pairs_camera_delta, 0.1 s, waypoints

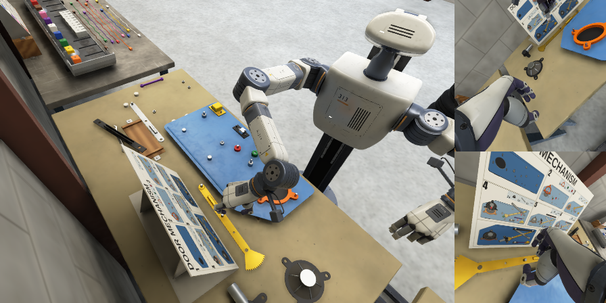R 19 190 767, -6 63 77, -100 -3 -5, 27, tips 16 18 109, 16 77 111, 6 44 73, -10 40 65, -21 39 59. L 496 222 714, -6 63 77, 90 -29 31, 27, tips 15 -26 124, 24 -67 126, 6 -67 125, -10 -40 66, -21 -39 59. Base. Camera 826, 6 -63 -77

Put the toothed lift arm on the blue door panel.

R: position x=-9 y=-9 z=+7 rotation rx=+1.0 ry=-10.7 rz=-13.0 grip=-1 thumb thumb_x=+0 thumb_y=+0 thumb_z=-2 index index_x=+0 index_y=-1 index_z=-3 middle middle_x=+0 middle_y=+0 middle_z=+1 ring ring_x=+0 ring_y=+0 ring_z=+0 little little_x=+1 little_y=+0 little_z=+1 | L: position x=+0 y=+0 z=+0 rotation rx=-0.1 ry=+0.2 rz=+0.1 grip=+1 thumb thumb_x=+0 thumb_y=+0 thumb_z=+0 index index_x=+0 index_y=-1 index_z=-1 ring ring_x=+0 ring_y=+0 ring_z=+0 little little_x=+0 little_y=+0 little_z=+0 | base forward=+0 left=+0 turn_left=+0.0
